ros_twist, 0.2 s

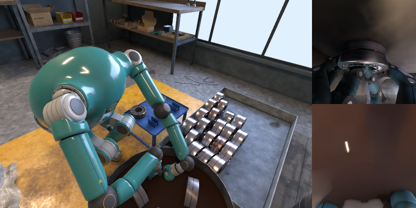R 442 -83 225, 1 1 -100, 35 94 2, 4, tips 0 -11 145, 12 10 147, -12 11 147. L 440 -83 212, -65 -28 -71, 40 -91 -2, 91, tips 0 53 145, 12 -56 147, -12 -54 147. Base. Camera 575 -547 1114, -24 76 -60, 94 34 5

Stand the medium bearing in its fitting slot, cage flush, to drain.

right_twist: {linear: {x: 0.000, y: 0.000, z: 0.000}, angular: {x: 0.02, y: -0.01, z: 2.23}}
right_gripper: {position: 0.036}
right_thumb: {thumb_x: 0.000, thumb_y: 0.005, thumb_z: 0.001}
right_index: {index_x: 0.000, index_y: -0.005, index_z: -0.002}
right_middle: {middle_x: 0.000, middle_y: 0.000, middle_z: 0.000}
left_twist: {linear: {x: 0.000, y: 0.000, z: 0.000}, angular: {x: 0.00, y: 0.00, z: 0.00}}
left_gripper: {position: 0.076}
left_thumb: {thumb_x: 0.000, thumb_y: 0.000, thumb_z: 0.000}
left_index: {index_x: 0.000, index_y: 0.000, index_z: 0.000}
left_middle: {middle_x: 0.000, middle_y: 0.000, middle_z: 0.000}
cmd_vel: {linear: {x: 0.000, y: 0.000}, angular: {z: 0.00}}
